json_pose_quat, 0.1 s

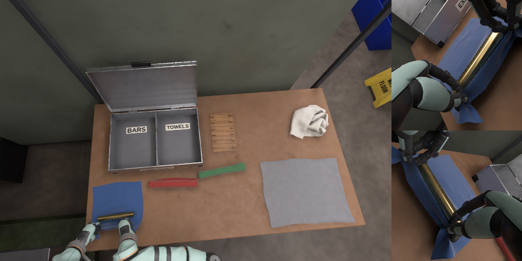R 474 83 894, 0 0 -100, 94 35 0, 0, tips 14 43 104, 18 53 105, 4 36 104. L 470 211 892, 0 0 -100, -98 19 0, 0, tips 16 -42 103, 18 -53 105, 3 -37 105. Base. Camera 504 -189 1891, 34 -3 -94, -8 -100 0
{"right": {"position": [0.474, 0.083, 0.894], "rotation": [0.001, 0.572, 0.820, -0.002], "gripper": 0.000, "thumb": [0.014, 0.043, 0.104], "index": [0.018, 0.053, 0.105], "middle": [0.004, 0.036, 0.104]}, "left": {"position": [0.470, 0.211, 0.892], "rotation": [0.000, 0.638, -0.770, 0.000], "gripper": 0.000, "thumb": [0.016, -0.042, 0.103], "index": [0.018, -0.053, 0.105], "middle": [0.003, -0.037, 0.105]}, "base": [0.000, 0.000, 0.000]}

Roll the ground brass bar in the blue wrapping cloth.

{"right": {"position": [0.482, 0.082, 0.901], "rotation": [0.002, 0.572, 0.820, -0.001], "thumb": [0.013, 0.051, 0.101], "index": [0.018, 0.049, 0.103], "middle": [0.003, 0.035, 0.104]}, "left": {"position": [0.478, 0.211, 0.899], "thumb": [0.014, -0.046, 0.101], "index": [0.018, -0.051, 0.104], "middle": [0.004, -0.035, 0.104]}}
